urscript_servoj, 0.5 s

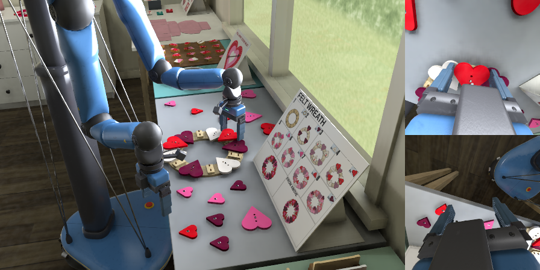R joints 43 -7 120 0 -114 92, 301 -419 67, 0 0 -100, -72 70 0, 90. L joints -25 17 85 0 -102 70, 499 22 34, 0 0 -100, 71 -70 0, 82. Torso joints 648. Base. Camera 551 -1211 795, -11 84 -53, 99 11 -4
servoj([0.7431, -0.1153, 2.0976, -0.0013, -1.9847, 1.6002]) # right
rq_move(10) # right
servoj([-0.4323, 0.3033, 1.4812, 0.0026, -1.7864, 1.2288]) # left
rq_move(32) # left
set_torso([0.648])
set_base([0.000, 0.000, 0.0000])

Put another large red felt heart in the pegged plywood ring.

servoj([-0.4322, 0.3031, 1.4683, 0.0026, -1.7729, 1.2288]) # left
rq_move(11) # left
set_base([0.000, 0.000, -0.0004])
